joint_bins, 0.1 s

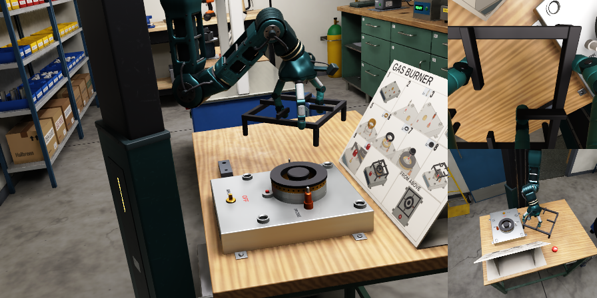R joints 53 -9 140 29 -102 146, 271 -165 160, -1 1 -100, -100 8 1, 100, tips 0 -67 152, 61 35 154, -32 18 152. Torso joints 813. Base. Camera -432 -1013 523, 45 81 -37, 85 -52 -11

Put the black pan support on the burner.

142 131 129 129 123 128 147 128 128 128 128 128 128 127 129 129 128 128 128 128
